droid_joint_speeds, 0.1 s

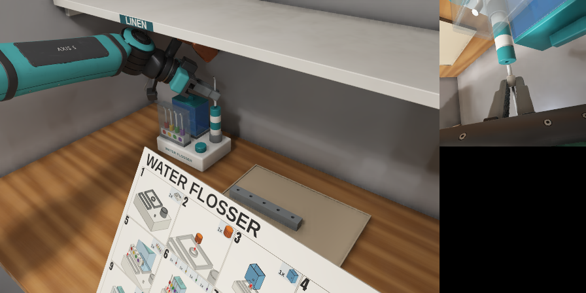R joints -9 -4 106 -56 50 76, 745 -36 1048, 64 -54 -54, 65 76 0, 12. Camera 92 -566 1456, 65 51 -56, 62 -79 0

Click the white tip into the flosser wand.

[0.02, 0.01, 0.01, 0.07, -0.04, -0.07, 0.93]
